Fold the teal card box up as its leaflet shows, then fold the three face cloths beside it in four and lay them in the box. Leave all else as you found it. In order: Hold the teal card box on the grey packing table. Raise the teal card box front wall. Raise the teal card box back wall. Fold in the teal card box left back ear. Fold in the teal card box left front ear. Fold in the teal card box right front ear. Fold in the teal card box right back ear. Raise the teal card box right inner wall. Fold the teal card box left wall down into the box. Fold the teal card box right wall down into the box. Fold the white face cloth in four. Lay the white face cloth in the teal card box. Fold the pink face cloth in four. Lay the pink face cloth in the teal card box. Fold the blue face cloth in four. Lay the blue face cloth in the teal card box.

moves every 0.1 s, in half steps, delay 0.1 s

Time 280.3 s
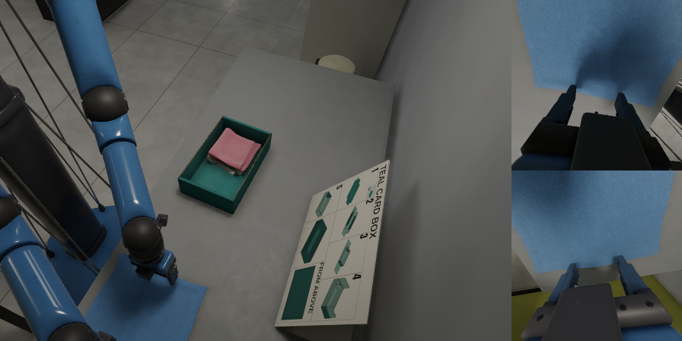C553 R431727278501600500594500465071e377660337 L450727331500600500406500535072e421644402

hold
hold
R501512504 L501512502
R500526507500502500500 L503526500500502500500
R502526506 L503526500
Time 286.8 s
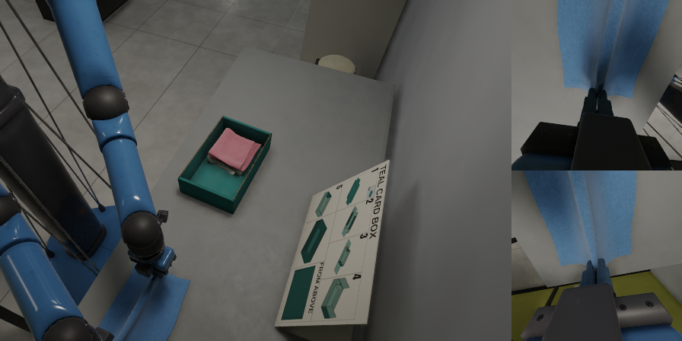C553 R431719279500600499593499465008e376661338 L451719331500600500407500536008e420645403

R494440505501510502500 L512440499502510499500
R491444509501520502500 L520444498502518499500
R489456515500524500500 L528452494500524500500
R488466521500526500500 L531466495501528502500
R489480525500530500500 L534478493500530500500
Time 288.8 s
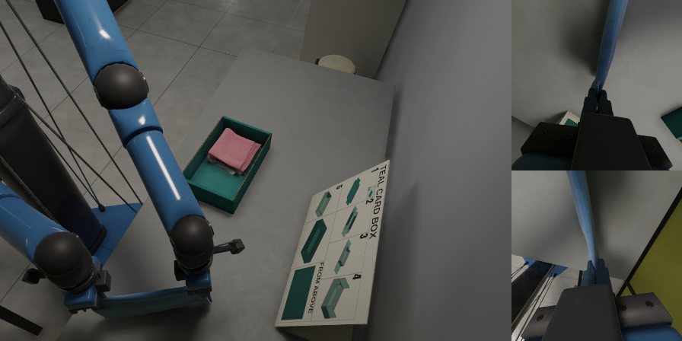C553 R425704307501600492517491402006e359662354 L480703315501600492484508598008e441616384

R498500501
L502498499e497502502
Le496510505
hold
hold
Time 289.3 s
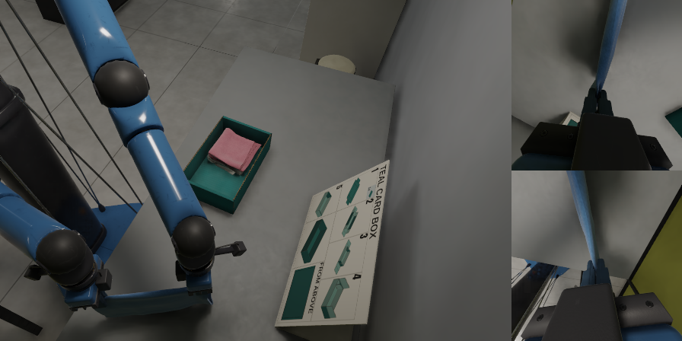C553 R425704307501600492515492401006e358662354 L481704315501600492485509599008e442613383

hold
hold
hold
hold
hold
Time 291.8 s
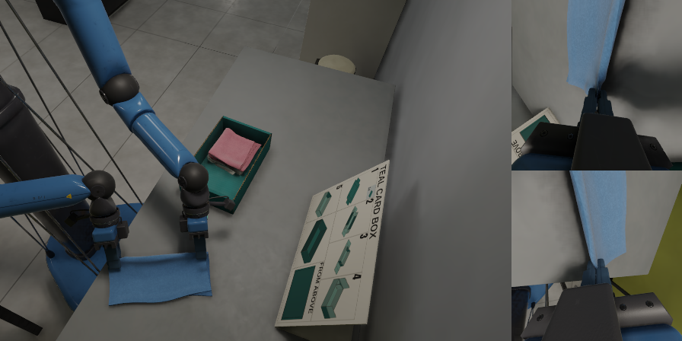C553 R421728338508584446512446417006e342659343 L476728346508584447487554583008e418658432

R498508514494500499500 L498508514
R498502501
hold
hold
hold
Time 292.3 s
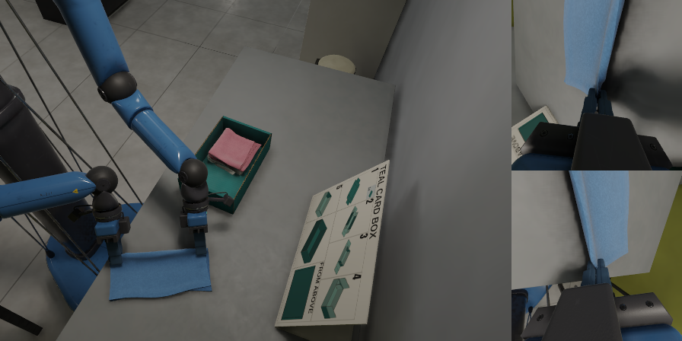C553 R420730340509582443512442419006e345660341 L476730349509582444488557581008e416660436

R500498503500500500519 L501500502498500501517
R499498506 L501500504
R499498506 L499498506
R499498508501500502500 L497496507
R498496511 L497496512502500499500
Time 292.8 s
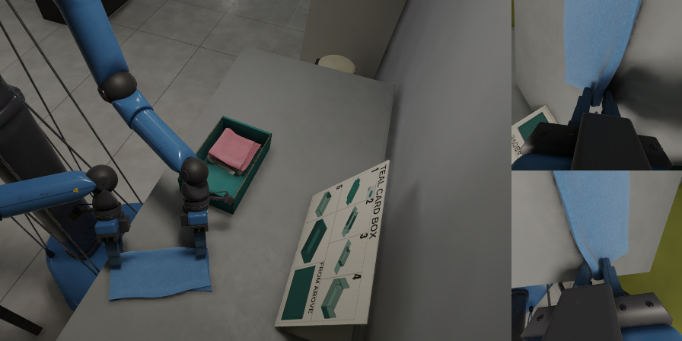C553 R420729341509582443512443419025e345660341 L476729350508582443488557581025e416660436

R497494517504500502500 L496494518506500501500
R496488522511500502500 L496490522511500502500
R497482527517500503518 L496484525517500503518
R496474525521500502500 L495474524521500505500
R496466518525500504540 L496466518525500504540
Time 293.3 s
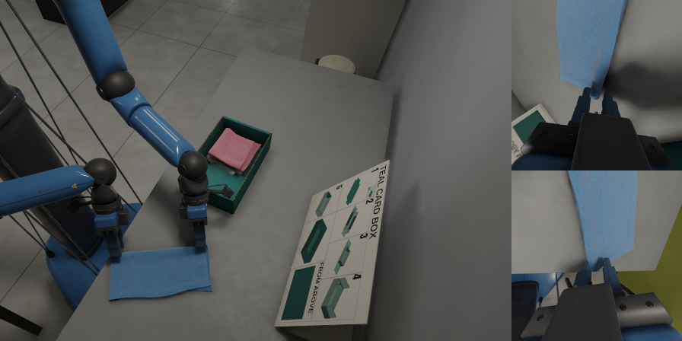C553 R419726347507587452513451414025e345660340 L475726355507587452487549586025e414660438

R498464504529500506540 L499462506530500503540
R501464494528500504536 L501462494529500506534
R501476494517500503500 L503476493518500504500
R502492499506500501500
R501500502
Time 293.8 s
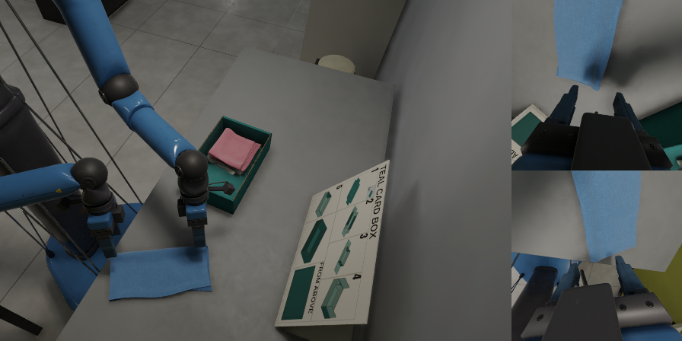C553 R419718348504596471514471405066e340659343 L475718356504596471486530594066e418658432

hold
L498498501
hold
hold
hold
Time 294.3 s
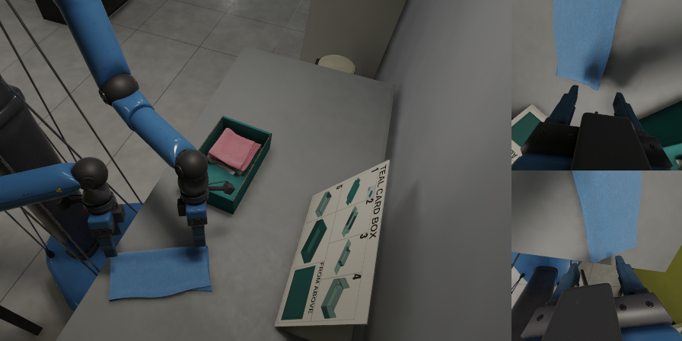C553 R419718348504596471514471405066e340659343 L475718356504596471486530594066e418658432

R507498483504488499514 L494500502504488502515
R517498465508474501500 L488498504509476506500
R520498459511470502500 L486498505507472507500
R520498459510470500500 L486498505507472507500
R519498462510470500500 L485500506507470507500
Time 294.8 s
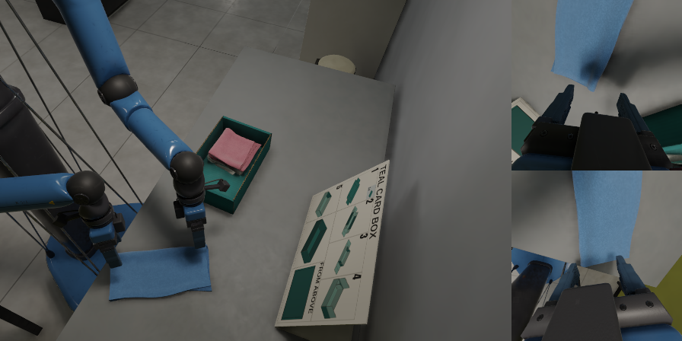C553 R422718341508597479531477408076e338658348 L472718357505597476469524592081e417658432

R519498462510470500500 L488498504507470507500
R519498462510470500500 L486500505509472509500
R520500463510470500500 L485500503507472507500
R523502471508468501500 L483500500507472507500
R527502476507468503500 L480502497504470509500
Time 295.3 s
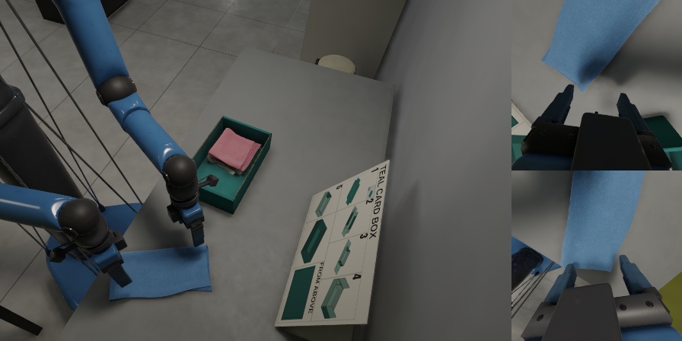C553 R428718330512599492557487419080e342660356 L468718358504599485443515581081e417658430

R528504480507470503500 L478504494501470509500
R528504484508470504500 L478504494501470509500
R528504484508470504500 L478504494501470509500
R528504484508470504500 L480506492501470509500
R530504483508470504500 L477506492501470509500
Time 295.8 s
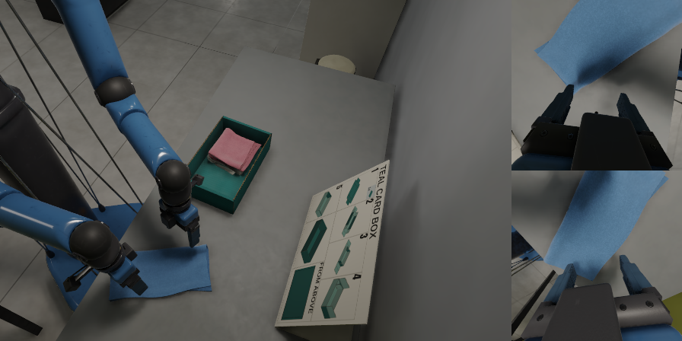C553 R435719325510599503578494438080e354662354 L462719357500599488421507561081e416658429

R528504484507470503500 L477504492501470509500
R529506489505468504500 L479506491501472509500
R529506492505468504500 L480506490500472507500
R528508497501470502500 L483508487495470506500
R526510501496472501500 L485510486491470504500
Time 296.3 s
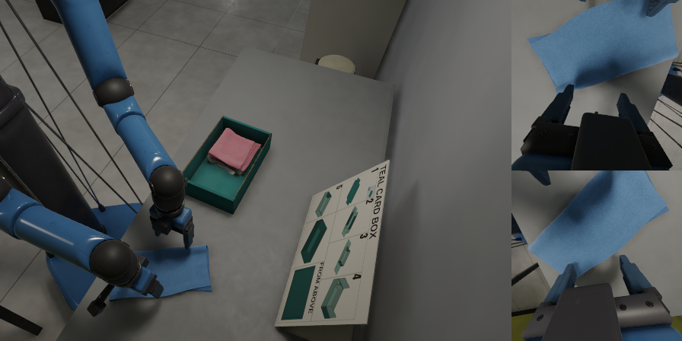C553 R444721322504599511593500464080e367662349 L457721354496599488407500536081e416658428

R525510504496470501500 L485508483490470503500
R525510507496470501500 L487508482490470503500
R525512507496470501500 L487512482491470501500
R521518509496470501500 L487516482491470501500
R517524510497470500500 L486522481493470500500
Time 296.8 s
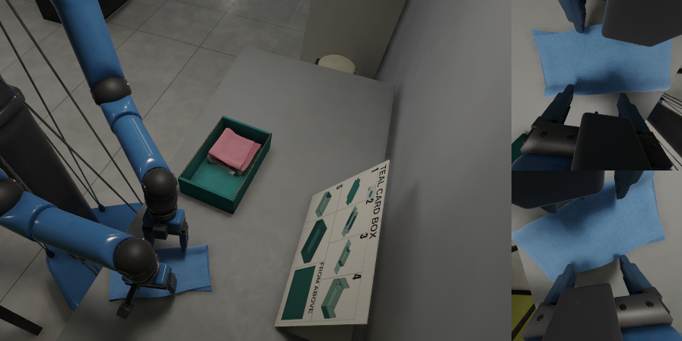C553 R450725323500600508600500492080e375662346 L453724349498598478400500508081e413659430

R513526511500470500500 L487526482497470500500
R507516507500482500500 L492518489500482500500
hold
hold
L498498501500500500500
hold
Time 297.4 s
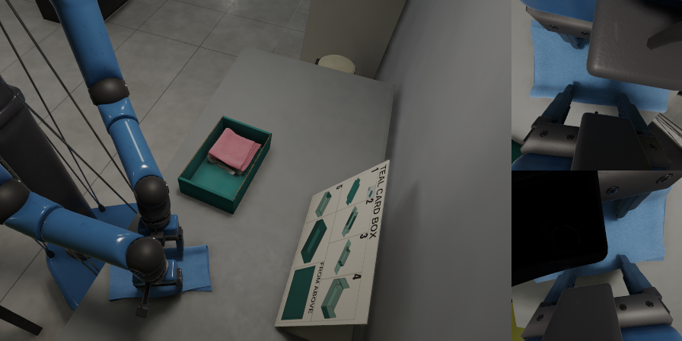C553 R453729325499600507600501509080e378661346 L451728346502597476400500491081e412659430

R500502500 L500502500
R498508501 L500508500
R500514503 L500514503
R500514503 L500514503
R500510500 L500512500
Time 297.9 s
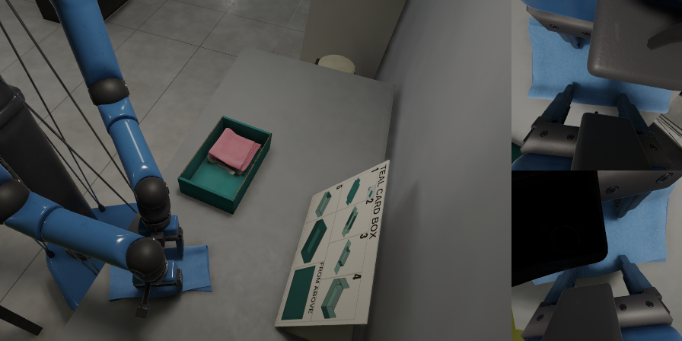C553 R453731325499600507600500509080e378661346 L451730347502597476400500491081e412659430

R500508500 L500508500
R500508500 L500508503
L501510502
R500506500
L501506502
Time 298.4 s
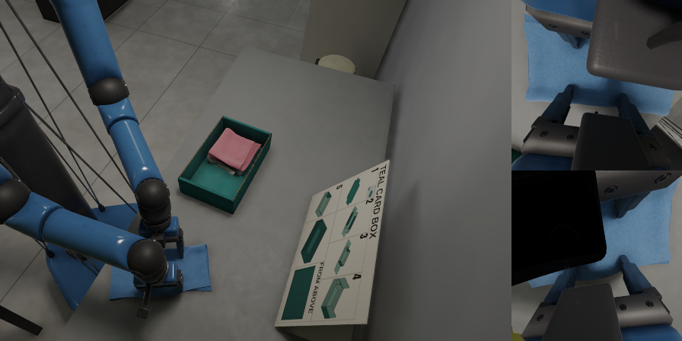C553 R453732325499600507600500509080e378661346 L451732346502597476400500491081e412659429

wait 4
R500506500500498500490 L501506502500500500490
R500506500500498500490
R500506500500500500490
L501506502502500499500
hold
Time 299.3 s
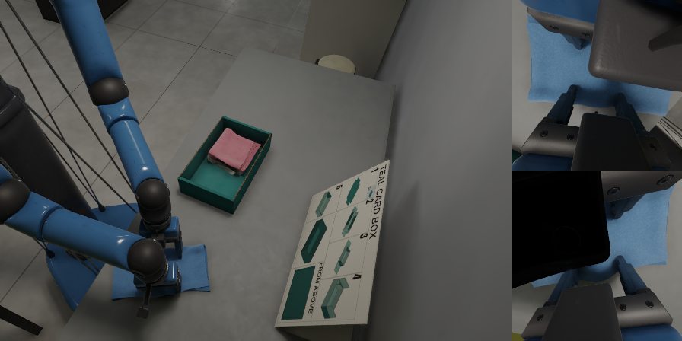C553 R453732325499600506600500509070e378661346 L451732346502597475400500490071e412659429

hold
R500506500501500502490 L501506502500500500490
R500506500501500502490 L501506502500500500490
hold
R497506500500500500503
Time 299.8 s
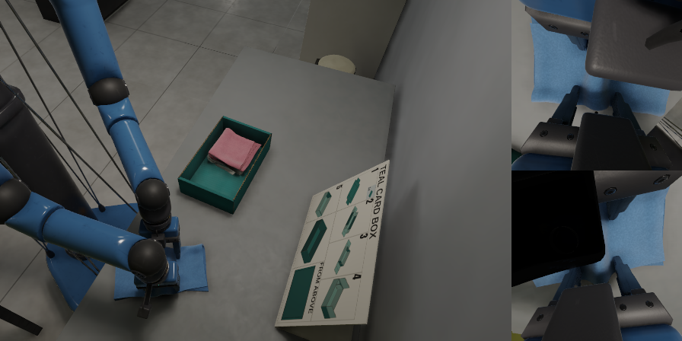C553 R453732325499600507600500509060e379661346 L451732346502597475400500490061e412659429

R497506500500500500490 L498506501502500499490
R497506500500500500490 L498506501502500499490
R497506500500500500490 L501506502500500500503
R500506500500500500490
R500506500501500502504
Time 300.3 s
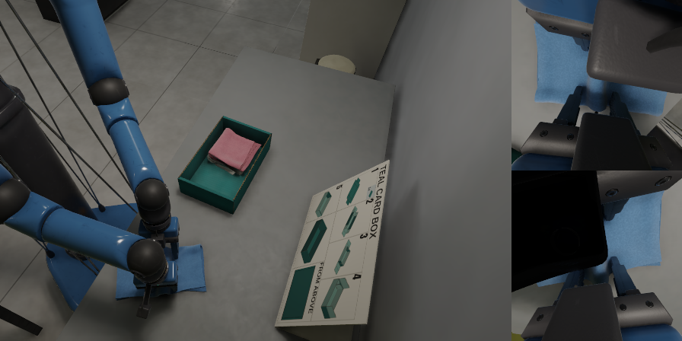C553 R453732325500600506600500509051e378661346 L451732346502597476400500490051e412659429

hold
hold
R497506500500500500496 L498506501503502500490
R497506500 L498506501503502500490
L498506501500500500490
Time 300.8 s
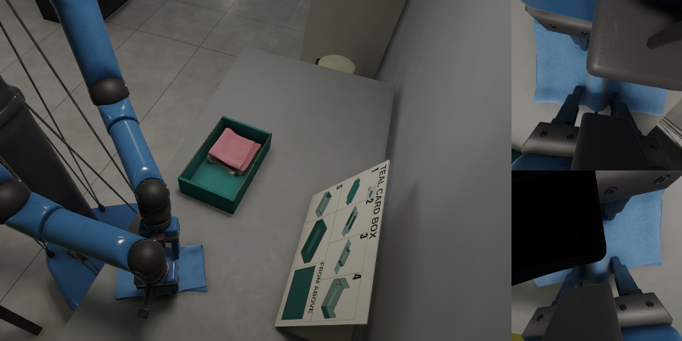C553 R453732325499600507600500509054e378661346 L451732346502597476400500491054e412659429

hold
hold
R500506500500500500497 L501506502
hold
hold
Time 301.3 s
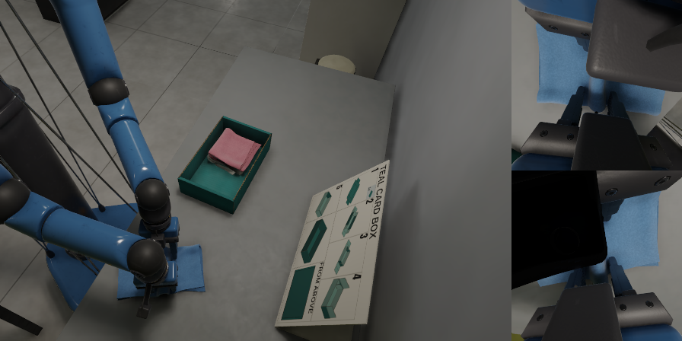C553 R453732325500600507600500509044e378661346 L451732346502597476400500491044e412659429

R497506500501500502490 L501506502500500500490
R499506498501500502490 L501506502500500500490
R500506500500500500503 L500506503502500499503
hold
hold
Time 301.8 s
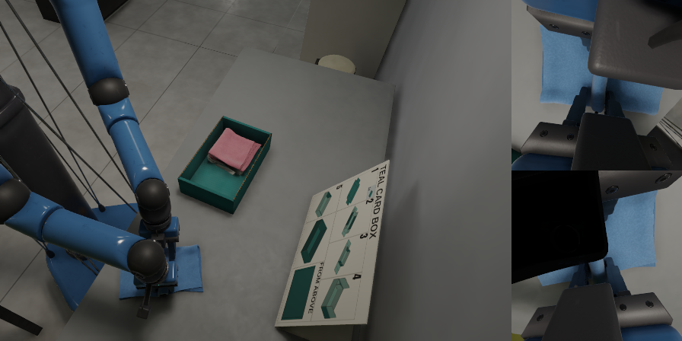C553 R453732325499600507600500509034e378661346 L451732346503597476400500490035e412659429

R500506500500500500492 L500506503501500502492
R499506498501500502490
R497506500501500502490 L500506500500500500490
R497506500500500500490 L500506500500500500490
L500506503500500500490
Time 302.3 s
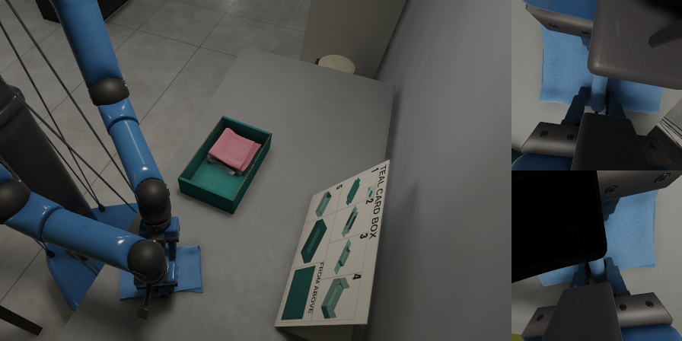C553 R453732325499600507600500509027e378661346 L451732346502597476400500490037e412659429

hold
hold
R500506500501500502490 L500506503503500500490
R500506500501500502490 L500506503503500500490
hold
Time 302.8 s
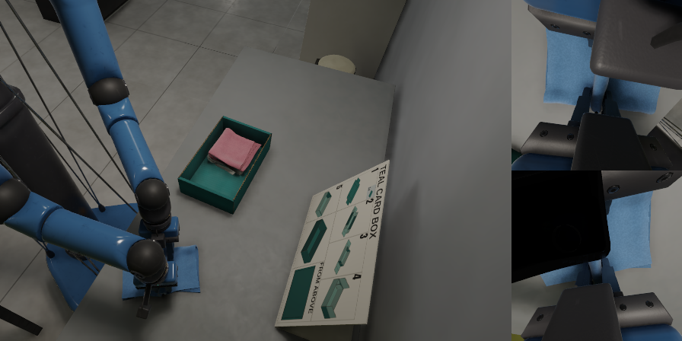C553 R453732325500600507600500509018e378661346 L451732346502597476400500490019e412659429

hold
R497506500500500500491 L500506500500502500491
R497506500500500500491 L500506500500502500491
R499506498498500501493 L500504503500500500491
R499506498498500501493
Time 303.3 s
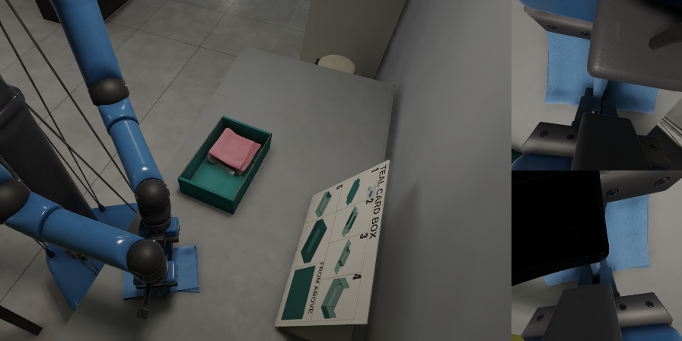C553 R453732325500600507600500510013e378661346 L451732346502597476400500491018e412659429

R499506498500500500494
R499506498500500500494 L501506502503500500494
R499506498500500500494 L501506502503500500494
L498506501500500500495
L498506501500500500495
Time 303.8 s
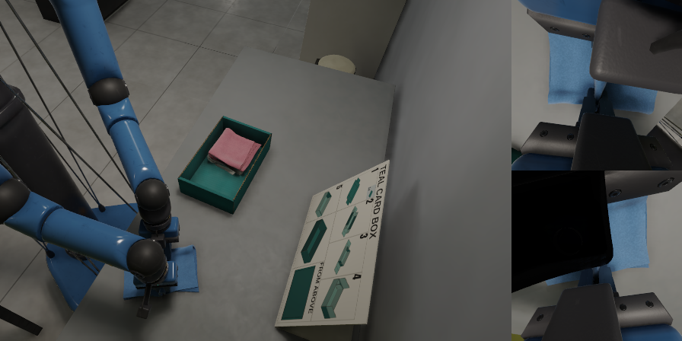C553 R453732325500600507600499510013e378661346 L451732346502597476400500490011e412659429

L500506503500500500495
hold
hold
hold
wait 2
R499474498 L498474501
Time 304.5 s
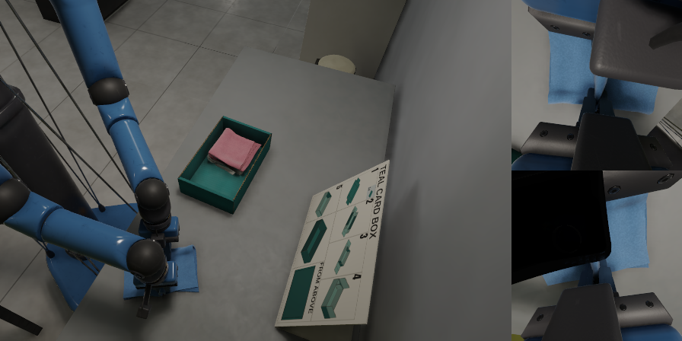C553 R453732325500600507600499510013e378661346 L451732346503597475400500490010e412659430

R499440498 L498440501
R500424500500502497500 L500424500503500498500
R498422501 L500424503502500496500
R500422500501500494500 L500424503501500492500
R503422500500500490500 L502424503502500489500
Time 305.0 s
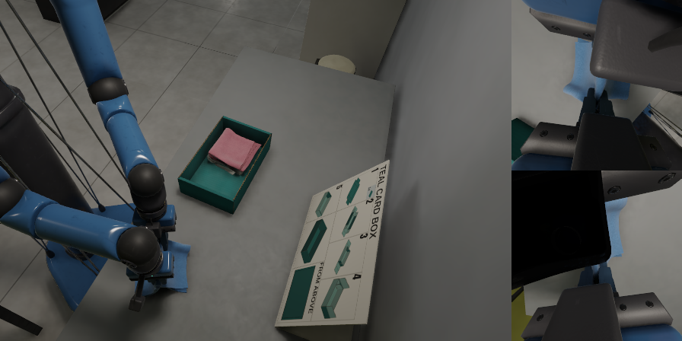C553 R453716325502600507600497509013e376662346 L451715347505597476401503490010e411659431

R505424504502500486500 L506424505502500486500
R509426509503500483500 L511428509503500483500
R516434515501504484500 L518436519501504484500
R523442528501506487500 L526444528502508486500
R531450539501508487500 L536452540502510489500
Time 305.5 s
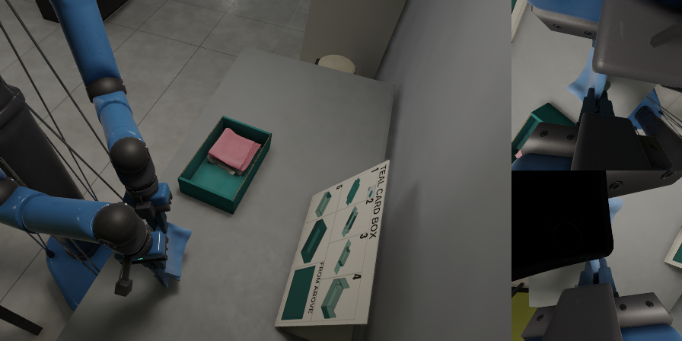C553 R455696328515598508598484508012e374662347 L454695350517596476402516493010e409660432

R536456546500512490500 L544458547502510489500
R538460549500512490500 L546462550502510489500
R538464549500512490500 L546466550502512489500
R537474552501514492500 L547476552501514492500
R539484553501514494500 L549486554501514494500
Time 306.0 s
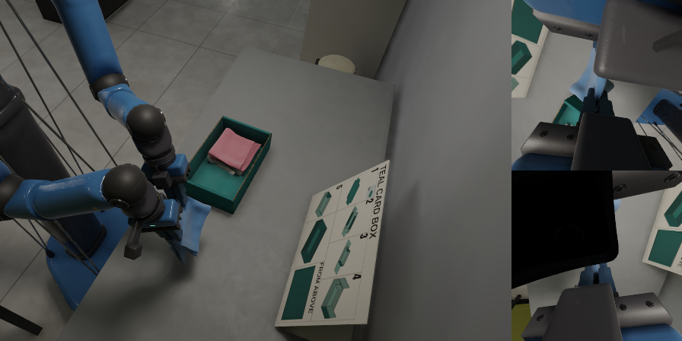C553 R465685341525597506597475497012e378661348 L466685362523594475403525503010e410661437

R540492555499514496500 L550492555501514494500
R541494557499514496500 L551494557499514496500
R541496560499514496500 L549496558499514496500
R541496560500514497500 L549496558501514494500
R539496558500514497500 L549496558501514494500
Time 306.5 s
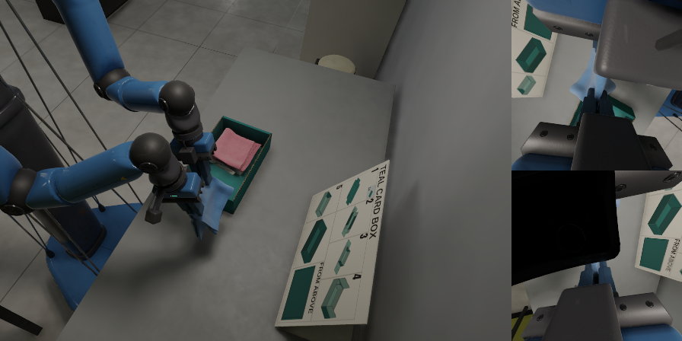C553 R477683357530595502594471485012e385660351 L480683378523593471405529516010e411661442

R536494553499514496500 L546496553499512496500
R523496532 L528498532500508497500
L510498510
hold
hold
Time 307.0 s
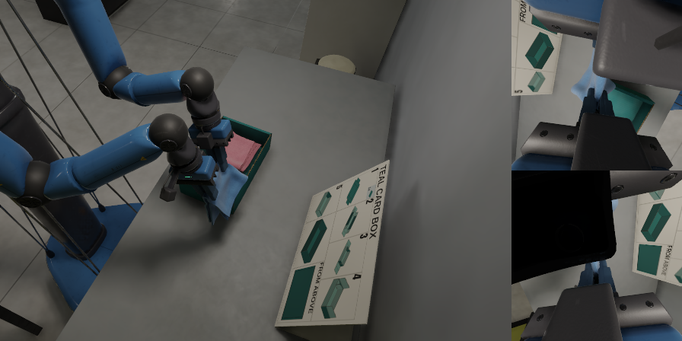C553 R483683366532595499593469478012e392658355 L488682387523592469407531522010e413661444

hold
hold
hold
hold
hold
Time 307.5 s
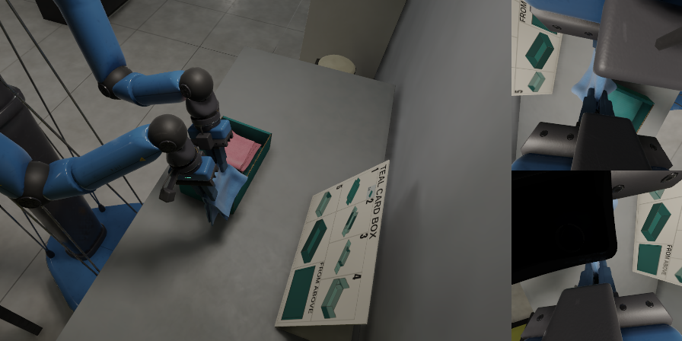C553 R483683366532595499593469478012e392658354 L488682386523592469407531522010e413661443

hold
hold
hold
hold
hold
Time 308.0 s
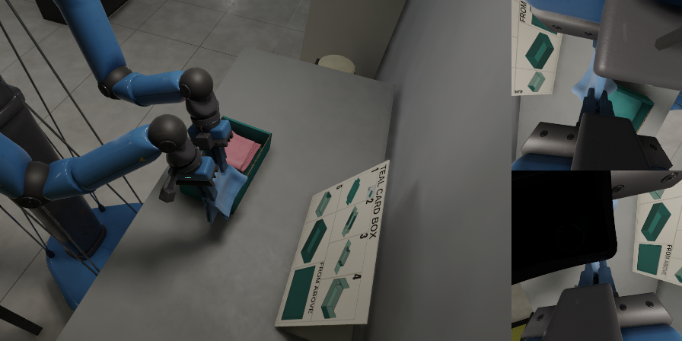C553 R483683366532595499593469478012e392658354 L488682386523592469407531522010e413661443

hold
hold
hold
hold
hold
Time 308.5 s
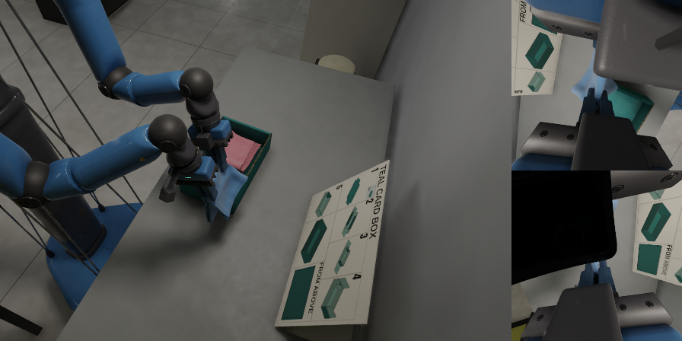C553 R483683366532595499593469478012e392658354 L488682386523592469407531522010e413661443

hold
hold
hold
hold
hold
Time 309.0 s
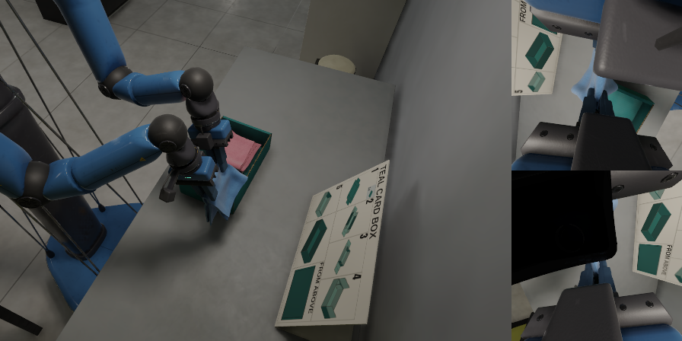C553 R483683366532595499593469478012e392658354 L488682386523592469407531522010e413661443

hold
hold
hold
hold
hold
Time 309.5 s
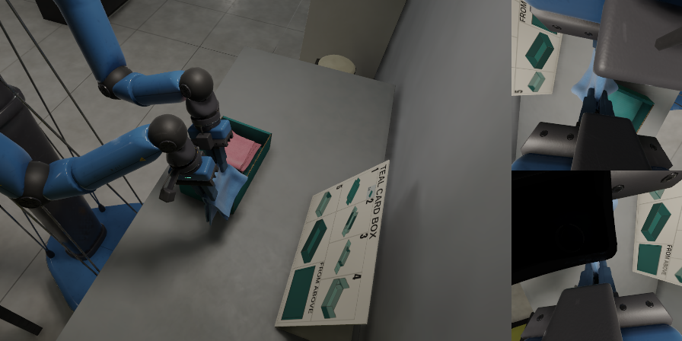C553 R483683366532595499593469478012e392658354 L488682386523592469407531522010e413661443

hold
hold
hold
hold
hold
hold
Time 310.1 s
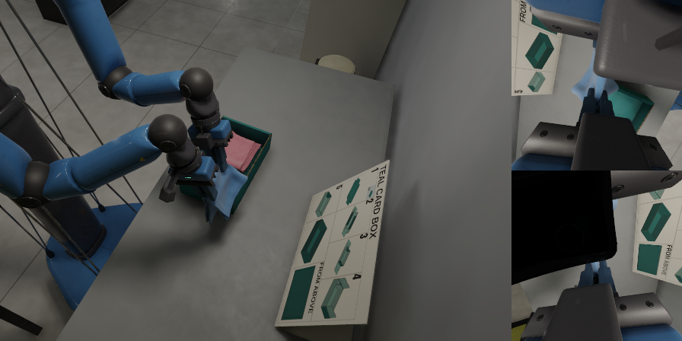C553 R483683366532595499593469478012e392658354 L488682386523592469407531522010e413661443

hold
hold
hold
hold
R513500518500504497500 L515500517500504497500
R526500533499508496500 L532500534498508494500
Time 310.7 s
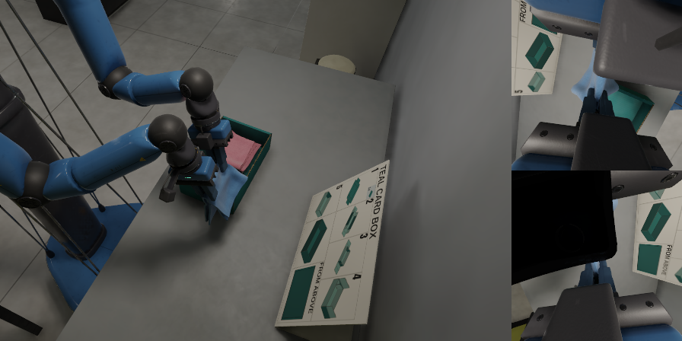C553 R483683366532595499592469478012e392658354 L488682387523592469408531523010e413661443

R532498541496508495500 L540498538498508494500
R534498540498508494500 L540498538498508494500
R533498538498508494495 L540498538500510493500
R530498538498508494495 L539498536499510491500
R530498538498508494495 L536498536500508493500
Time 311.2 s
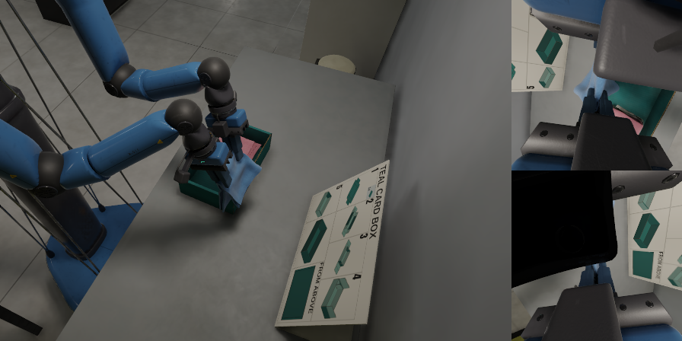C553 R492683377536593495589464471010e398656359 L499682397526590466411536529010e416661445

R531498537498510494500 L536500536498508494500
R533498538498510494500 L537500537498508494500
R531500539500508493500 L539500536498508494500
R532500534499508491500 L537500535500510493500
R533504528497508492500 L537504527499508491500
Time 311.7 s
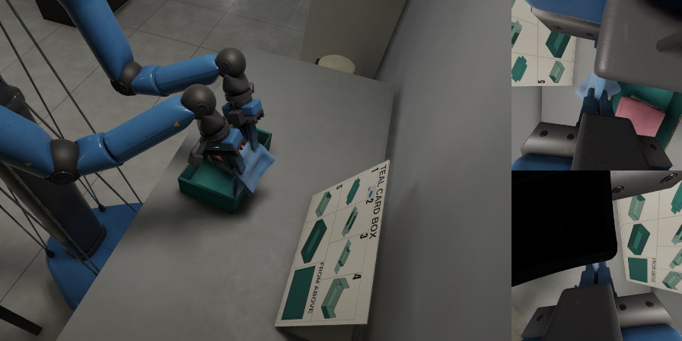C553 R501683387541591490584459465010e405652365 L510682407527588462416541535010e421660447

R533512515495506489500 L538510515496504488500
R533520501494502485500 L537520503494502485500
R529532492495500486500 L530530493494502485500
R522540489496500488500 L521538492496500488500
R510544493497502490500 L509544496499500491500
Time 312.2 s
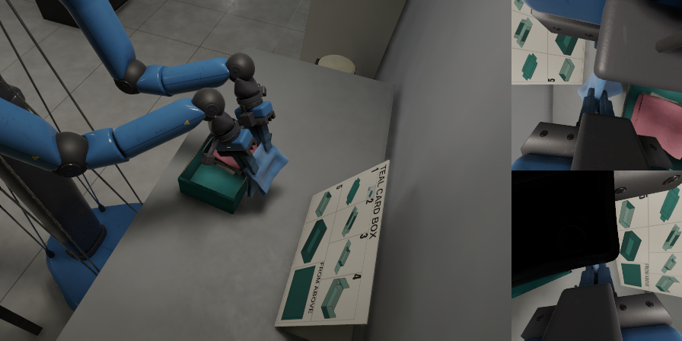C553 R511690389550585485578448465010e408649368 L520689408536583457422552536010e422660448

R496548498 L497548500498500494500
R484544505 L485544506
R474538509499500498500 L474538512
R465532513 L466530515
R457528516501500502500 L458526518501500502500
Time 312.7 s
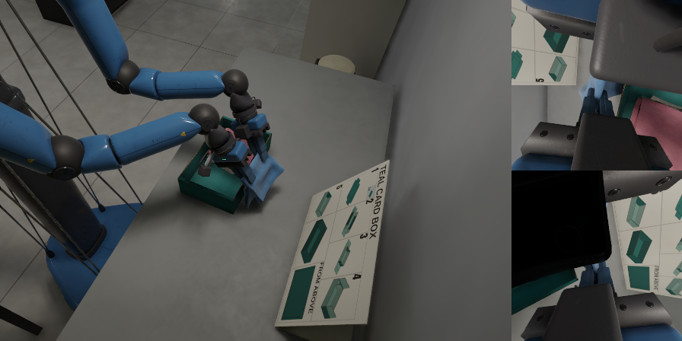C553 R507700390552584484576446465010e404651368 L516700410537582456424554535010e417661449

R454520518502500503500 L455520520
R454516518501500504500 L454516521502500503500
R452518520501500504500 L455516523504500505500
R454518521502500506500 L455518523502500506500
R452520520503500508500 L454520521502500506500
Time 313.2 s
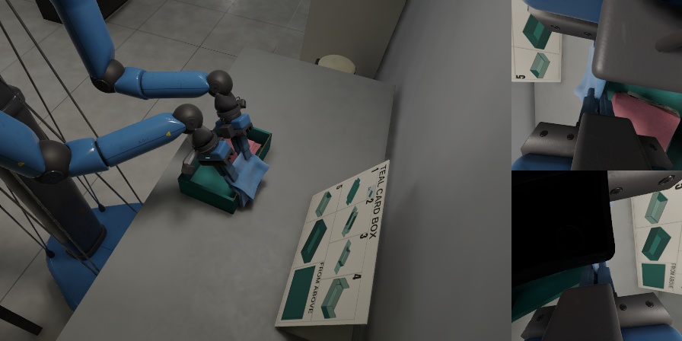C553 R495706396549586485578449464010e396655367 L504705415535584458422551536010e405662451

R456520517503500508500 L457520519505500506500
R471514511 L474512512
hold
hold
hold
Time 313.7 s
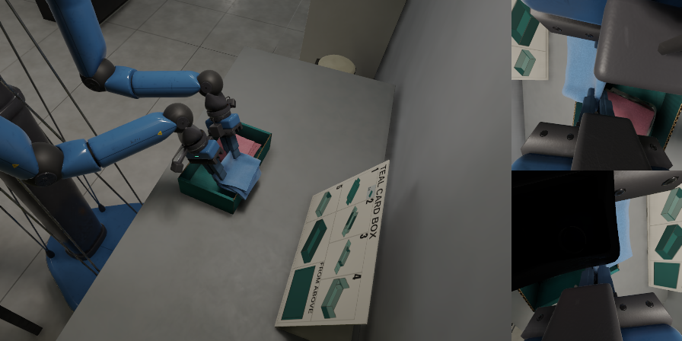C553 R487709399545588487580453464010e392657366 L496709419532586459420547537010e399662452

hold
hold
R490506500 L490506500501502502500
R482514498501502502500 L481514501
R479516498502500503500 L478518501501500502500
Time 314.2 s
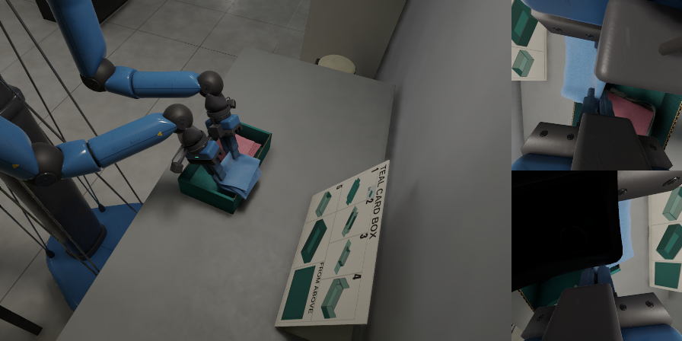C553 R486710399545588487580453463010e392657366 L495710419531586459420546537010e398662452

R477516499502500503500 L478516501502500503500
R477516502502500506500 L478516504502500506500
R478518504502500506500 L479516505502500506500
R477518506502500506500 L479516508504500505500
R477516506504500505500 L479516508504500505500
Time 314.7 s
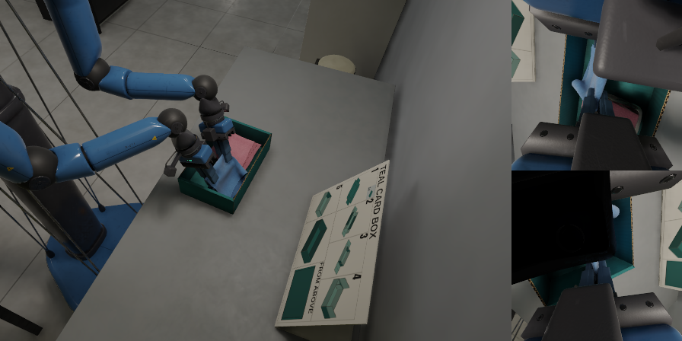C553 R480715400542590489582457463010e388658365 L489714419528588461418543538010e394662453

R479516508504502505500 L480516510504500505500
R480514507502502506500 L480514510
R488508504 L487508507502500503500
hold
hold
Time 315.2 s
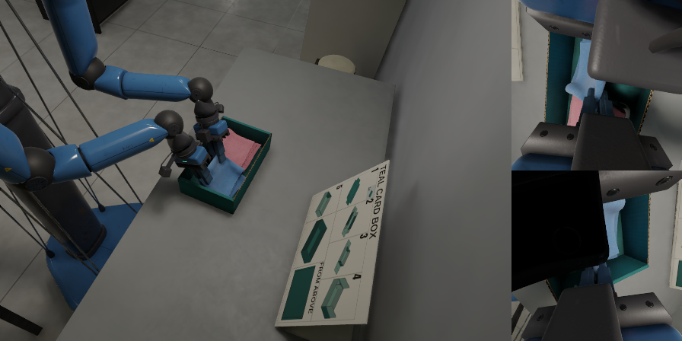C553 R476718402538592490583461461010e387658365 L485718421525589462416539538010e391662453

hold
R491510501502500503500 L492510503502500503500
R482520503502500506500 L484520505502500506500
R481524504503500508500 L484524505503500508500
R484526505504500509500 L486524505503500508500
